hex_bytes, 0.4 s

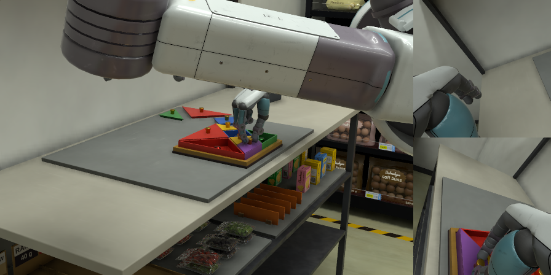R 129 476 1552, -1 100 -2, -88 -2 -48, 2, tips 22 42 153, 24 73 154, 9 55 79. L -124 223 1169, 0 100 0, 99 0 -17, 119, tips 22 14 152, 30 -130 154, 6 -130 154. Camera 549, 1 30 96, 100 -2 0

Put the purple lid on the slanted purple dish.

7FB8098018047E7800F537ED7998127F5858816800800800800800800800800800000800800800800800800800800800
